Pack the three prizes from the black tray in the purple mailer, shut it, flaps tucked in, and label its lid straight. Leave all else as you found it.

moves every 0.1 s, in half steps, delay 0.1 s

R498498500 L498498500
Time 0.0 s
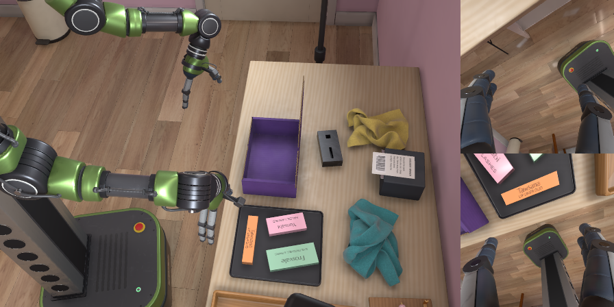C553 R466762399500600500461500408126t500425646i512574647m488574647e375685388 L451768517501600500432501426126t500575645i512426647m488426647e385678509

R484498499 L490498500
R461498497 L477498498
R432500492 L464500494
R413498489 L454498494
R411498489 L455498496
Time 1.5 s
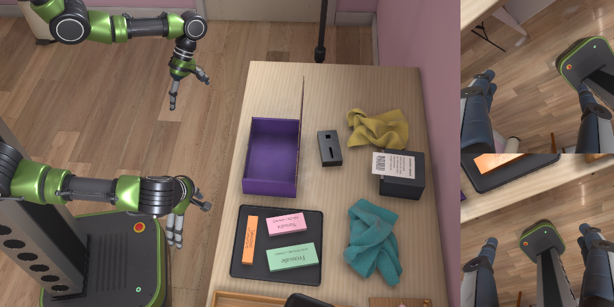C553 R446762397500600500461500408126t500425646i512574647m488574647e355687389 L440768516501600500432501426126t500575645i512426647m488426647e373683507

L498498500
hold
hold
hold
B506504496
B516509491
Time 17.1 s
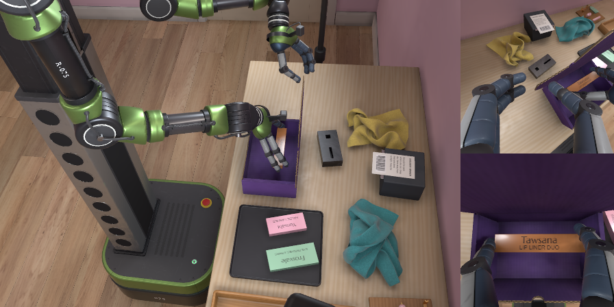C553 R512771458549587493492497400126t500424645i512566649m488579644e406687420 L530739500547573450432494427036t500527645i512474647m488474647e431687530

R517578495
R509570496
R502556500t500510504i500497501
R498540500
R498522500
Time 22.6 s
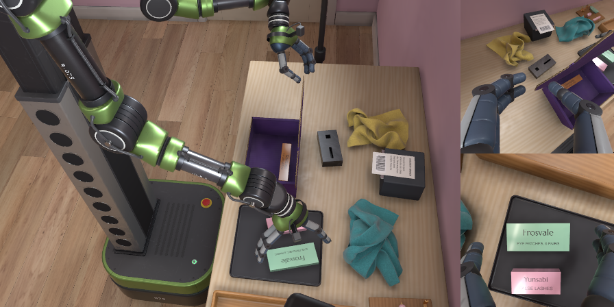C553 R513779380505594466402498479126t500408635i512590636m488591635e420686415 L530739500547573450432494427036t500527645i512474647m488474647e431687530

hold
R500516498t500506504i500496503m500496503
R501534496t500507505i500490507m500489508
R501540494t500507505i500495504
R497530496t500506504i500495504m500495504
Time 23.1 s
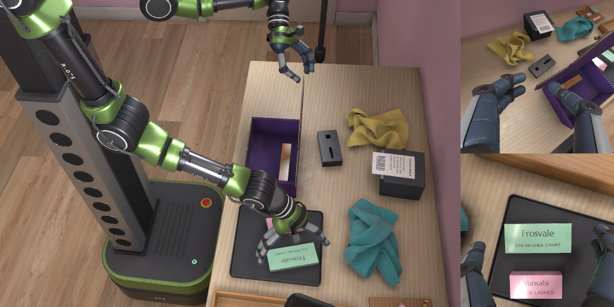C553 R513782380505594466402498479126t500412637i512587638m488588638e422685415 L530739500547573450432494427036t500527645i512474647m488474647e431687530

R492516499t500502501i500499501
R484506499t500505502i500495502m500497501
R479502498t500503502i500496502m500497501
R479498498t500504502i500495502m500495502
R481498497t500507503i500494503m500494503
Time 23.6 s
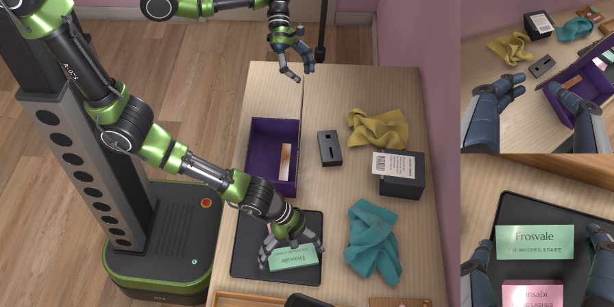C553 R511787379505594466402498479126t500418641i512581642m488580643e423685414 L530739500547573450432494427036t500527645i512474647m488474647e431687530

R482500499t500510504i500492504m500491504
R488504500t500508503i500494503m500494503
R496508501t500499500i500501500m500501500
R502508500t500492497i500506497m500507497
R502508500t500491497
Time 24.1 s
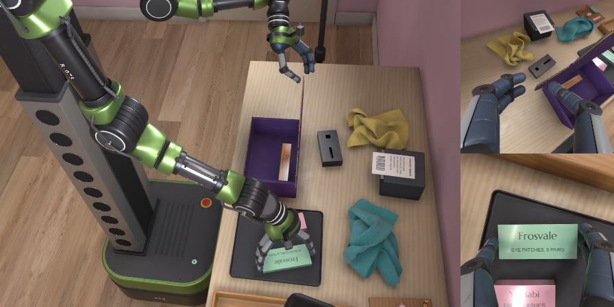C553 R509787379505594466402498479126t500427645i512574646m488573646e420686415 L530739500547573450432494427036t500527645i512474647m488474647e431687530

Rt500495498
R500502500
hold
hold
hold
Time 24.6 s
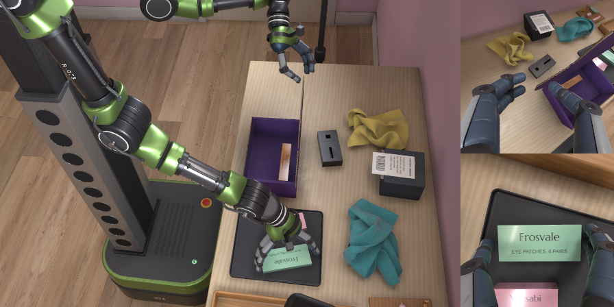C553 R509789378505594466402498479126t500419642i512580643m488580643e422685414 L530739500547573450432494427036t500527645i512474647m488474647e431687530

Rt500509503i500493503m500492503
Rt500513503i500490503m500489503
Rt500511503i500490503
Rt500507501i500492502m500491502
Rt500505503i500494503m500494503
Rt500510504i500491504m500491504
Rt500513504i500488504m500488504
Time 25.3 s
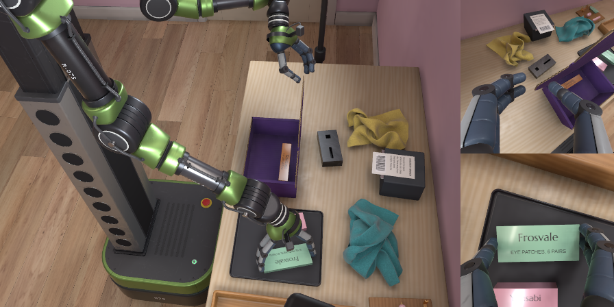C553 R509788378505594466402497479126t500428644i512573645m488573645e422685414 L530739500547573450432494427036t500527645i512474647m488474647e431687530

hold
Rt500512503
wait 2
R496472503502498500500
R493444507502494500500
R487424517500482500500
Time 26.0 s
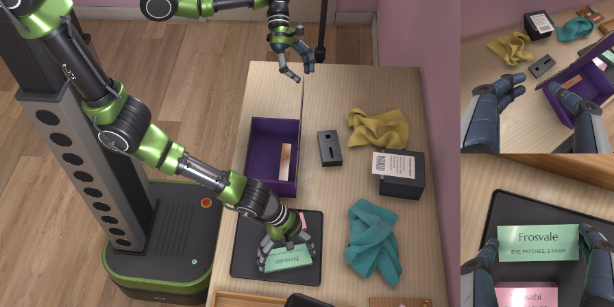C553 R509787379505594466402497479124t500430646i512571647m488572646e421685414 L530739500547573450432494427036t500527645i512474647m488474647e431687530

R479424530500470500500t500512503i500499500m500485504
R474438539500460500500t500507500i500496500m500493501
R473454543500456500500t500504500
R472464546500454500500t500489497i500505498m500507498
R472468546500454500500t500488497
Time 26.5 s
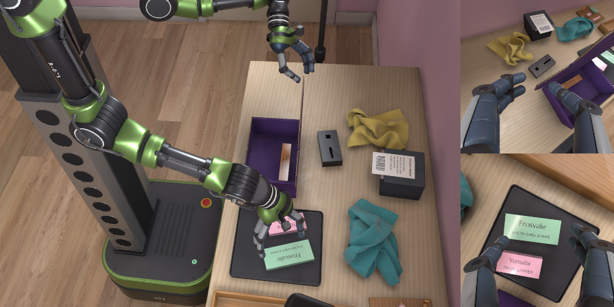C553 R506773385512594468410497457098t500444648i512560649m488558649e406687419 L529739500547573450432494427036t500527645i512474647m488474647e431687530

R478474538500462500500
hold
Rm500502499
R496500501502498500500
hold
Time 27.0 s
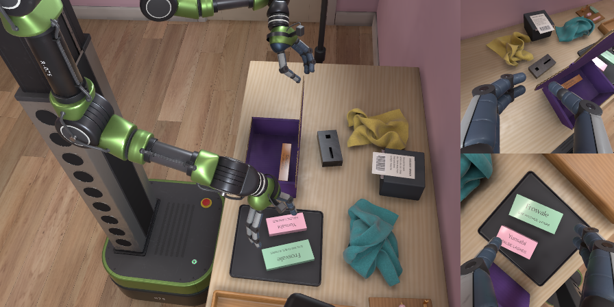C553 R502768392519594471422497437117t500432645i512566647m488566647e399687421 L530739500547573450432494427036t500527645i512474647m488474647e431687530

hold
R498498500
R498500500t500497500i500503500m500502500
R503506495498508498500t500489498i500512498m500511498
R510516486493518497500t500481492i500519492m500519492
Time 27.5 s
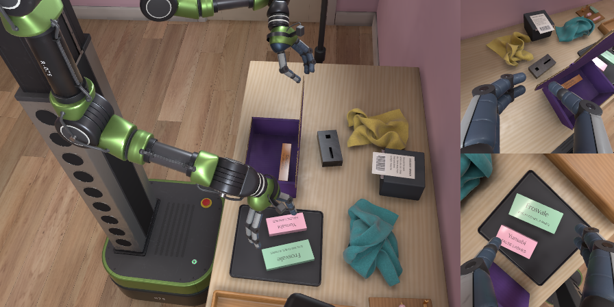C553 R502768392520594472422498437120t500431645i512568647m488568647e399687421 L530739500547573450432494427036t500527645i512474647m488474647e431687530

R519526478489530496500t500479489i500521489m500521489
R525534471485536495500
R529538468482540493500
R529538468482540493500m500503498
R524532475484536493500i500501499
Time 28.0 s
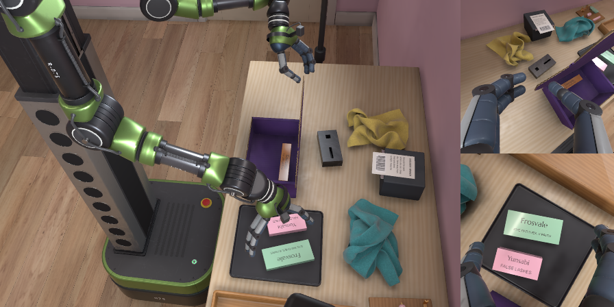C553 R507775386514590459409495459126t500408635i512590636m488591636e406687419 L530739500547573450432494427036t500527645i512474647m488474647e431687530

R519524482489528494500
R512514490493518495500
hold
hold
hold
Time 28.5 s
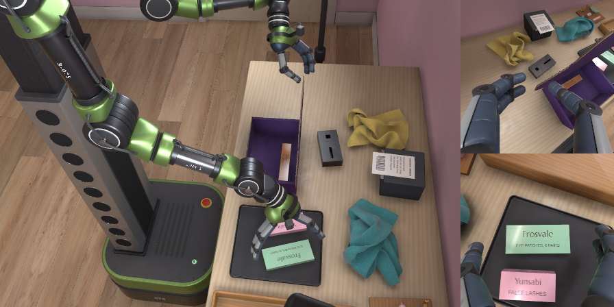C553 R510780382509587451403496475126t500408634i512591636m488591636e415687418 L530739500547573450432494427036t500527645i512474647m488474647e431687530

hold
R499522494t500507505i500493505m500493505
R498542490500500498500t500512509i500487509m500487509
R498550490t500512508m500487508
R497540494t500513507i500487507m500487507
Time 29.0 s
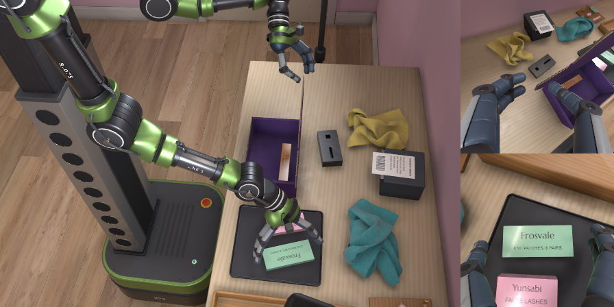C553 R510784381509586451403496475126t500415640i512584641m488584641e417686417 L530739500547573450432494427036t500527645i512474647m488474647e431687530

R498522498t500514504i500487504m500487504
Rt500512503i500488503m500489503
Rt500504502i500496502m500497502
Rt500506503i500495502m500493503
R498502500t500510504i500492503m500490504
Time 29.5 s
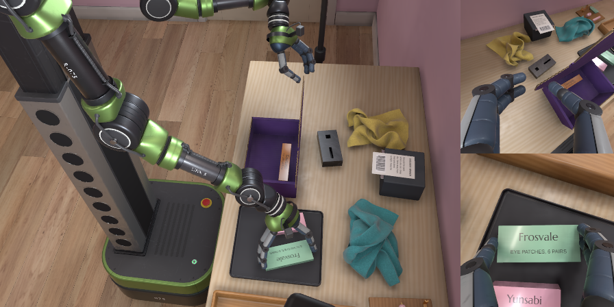C553 R510788381510586451403496475126t500428645i512571647m488573646e421685416 L530739500547573450432494427036t500527645i512474647m488474647e431687530

Rt500513503i500490502m500488503
Rt500512503
Ri500493502m500488504
Rt500511503m500487504
Ri500494501
hold
R496498499
R494474501502498500500
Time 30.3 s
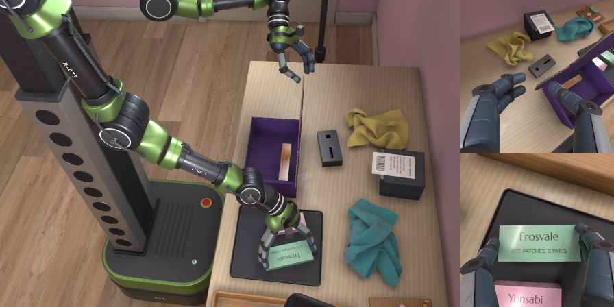C553 R511788381510586450403497475122t500430646i512566647m488573646e421685416 L530739500547573450432494427036t500527645i512474647m488474647e431687530

R492446503500494500500
R486426515500484500500t500511503i500499501m500485504
R476424527500472500500
R470438536500460500500
R470452538500456500500
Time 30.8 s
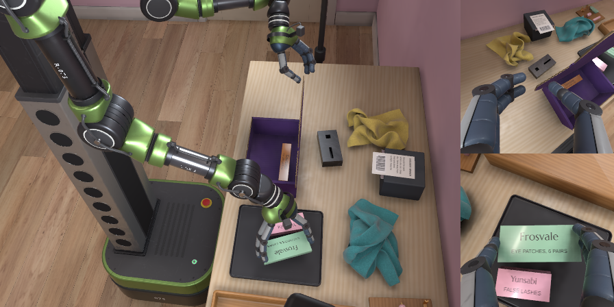C553 R509777383514587452406496467120t500431646i512564648m488573646e409687418 L530739500547573450432494427036t500527645i512474647m488474647e431687530

R471464540500454500500
R472466539500454500500
R471468544500454500500
R473470552500454500500
R476476571500454500500
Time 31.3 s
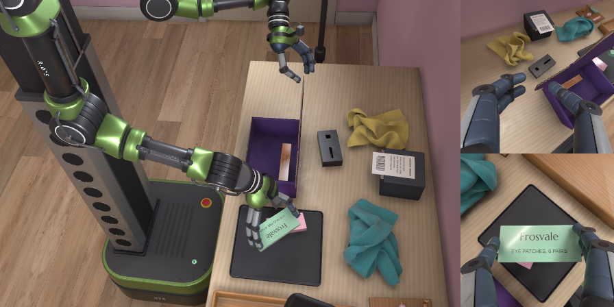C553 R502768392529587459423496436120t500431646i512564648m488573646e395687422 L530739500547573450432494427036t500527645i512474647m488474647e431687530

R482482591502454500500
R487490610502456500500
R493498623502460500500
R496502629500462500500
R497502631500462500500
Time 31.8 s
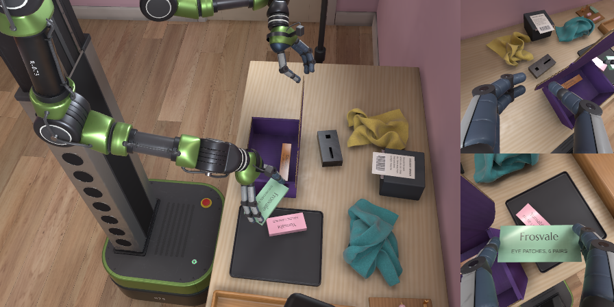C553 R499765413541587472449496414120t500431646i512564648m488573646e387685421 L530739500547573450432494427036t500527645i512474647m488474647e431687530

R497502631502462500500
R497502631502462500500
R497502631502464500500
R498500626502464500500i500500499m500484504
R499500608502470500500
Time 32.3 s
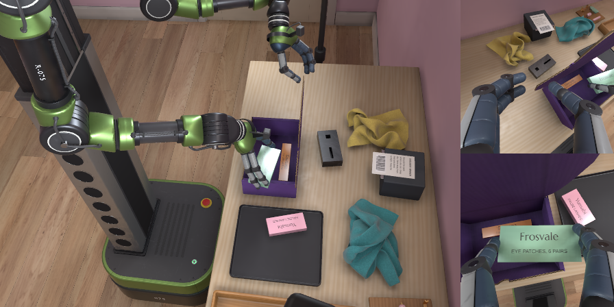C553 R499765443548586484476496403120t500431646i512564648m488573646e390686416 L530739500547573450432494427036t500527645i512474647m488474647e431687530

R499500584502476500500
R499500549
hold
R497500505500498502500
R498500500
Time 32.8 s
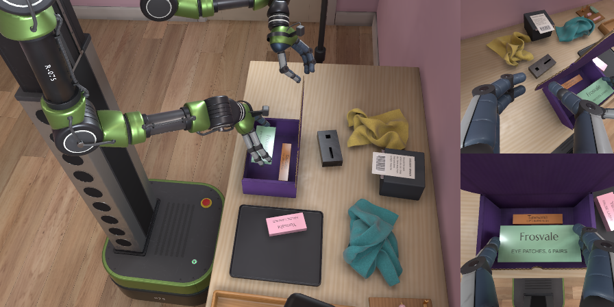C553 R500766460550586492491496400120t500431646i512564647m488573646e395687416 L530739500547573450432494427036t500527645i512474647m488474647e431687530

hold
R500502500
R504522499
R508546497
R511566496
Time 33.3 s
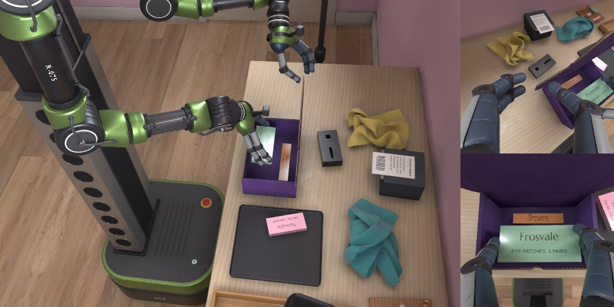C553 R500767460549587493492496400120t500431646i512564647m488573646e396687416 L530739500547573450432494427036t500527645i512474647m488474647e431687530

R511576496
R510576498
R506570499
R502554500
R498538498
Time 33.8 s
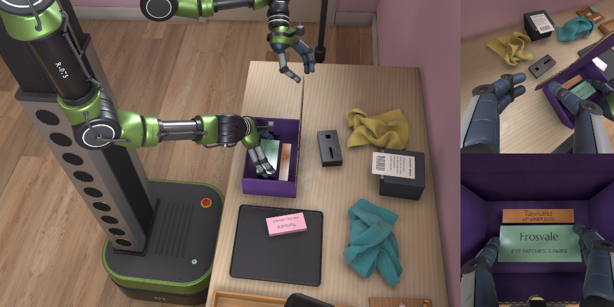C553 R503783459549587493492496400120t500431646i512564647m488573646e406687420 L530739500547573450432494427036t500527645i512474647m488474647e431687530

R498520498
R498508498
hold
R498502500500500500500
hold
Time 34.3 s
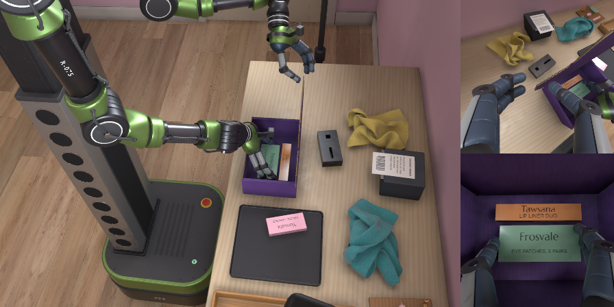C553 R503788459549587493492497400120t500431646i512564647m488573646e409687421 L530739500547573450432494427036t500527645i512474647m488474647e431687530

hold
Rt500508502m500488504
Rt500503500m500496501
Rt500499500i500501500m500501500
Rt500498500i500502500m500502500
R498500498t500496500i500504500m500503499
Rt500496499i500505500m500503499
Rt500492497i500513497m500505498
Rt500491496i500514496m500502499
